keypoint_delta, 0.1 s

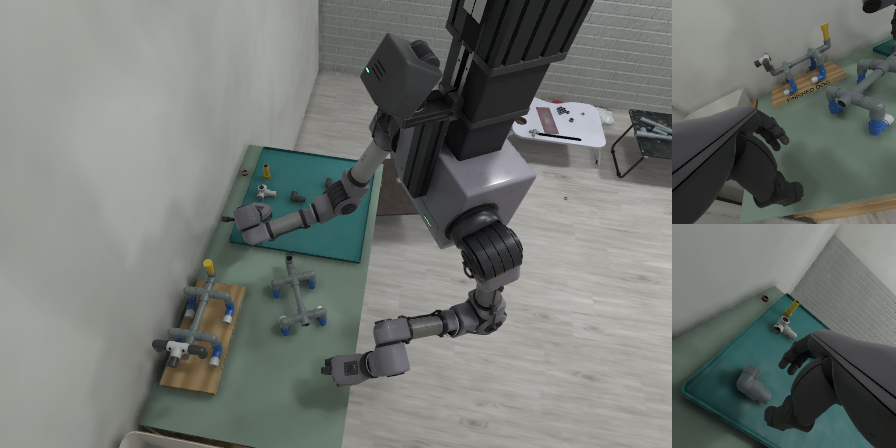R -247 1349 936, 0 100 0, 16 0 99, 55, tips 15 12 124, 24 82 125, 5 82 125, -11 40 66, -27 38 60. L 58 1251 386, -2 99 15, 100 1 5, 55, tips 15 -12 124, 24 -82 125, 5 -82 125, -11 -40 66, -27 -38 59. Base. Camera 1428, 2 82 57, 100 -3 0

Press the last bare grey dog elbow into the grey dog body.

R500500501500500504498500495t500500500i500500500m500500500r500500500l500500500 L500500501504500499495500499t500501500i500501501r500500500l500500500 B499499499
